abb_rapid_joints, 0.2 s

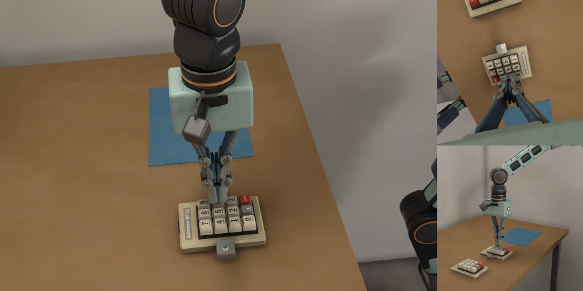R joints 10 58 42 84 -44 55 -47, 580 163 58, 0 0 -100, 100 3 0, 0. Torso joints 425. Base. Camera 592 695 590, -3 -76 -65, -100 7 -4
MoveAbsJ [9.8,58.3,42.2,83.7,-43.9,55.4,-47.2], vmax, fine, tool0;
g_MoveTo 0.0;
Set_torso [424.9];
Set_base [0.0,0.0,0.0];

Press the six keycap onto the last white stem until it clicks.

g_MoveTo 0.2;
Set_base [-0.1,0.0,0.0];
